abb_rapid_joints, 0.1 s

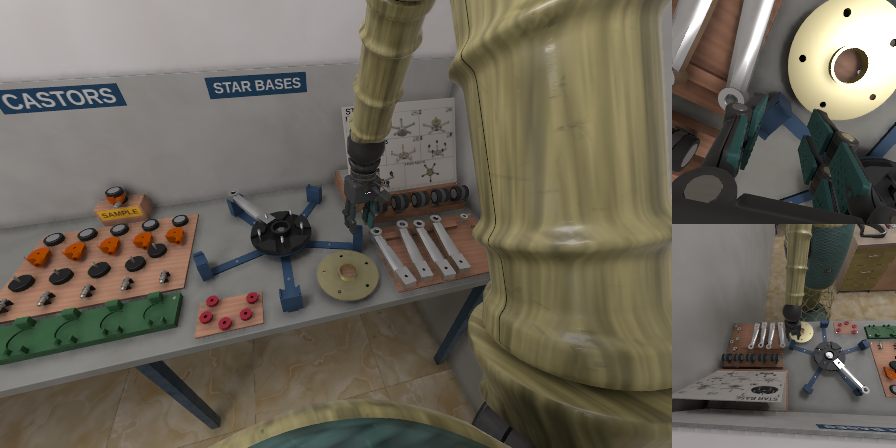R joints 149 1 -13 120 11 -31 -22, 628 -329 120, 1 0 -100, -2 100 0, 45. Torso joints 576. Base. Head -24 42. Camera 127 -35 624, 68 -30 -66, -40 -91 0
MoveAbsJ [149.5,0.7,-12.6,119.5,11.4,-30.6,-22.4], vmax, fine, tool0;
g_MoveTo 44.7;
Set_torso [575.7];
Set_base [0.0,0.0,0.0];
Set_head [-23.9,41.5];

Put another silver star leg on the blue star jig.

MoveAbsJ [150.7,2.7,-16.7,122.9,11.4,-28.7,-23.2], vmax, fine, tool0;
Set_base [-0.2,0.0,0.0];
Set_head [-23.8,41.5];
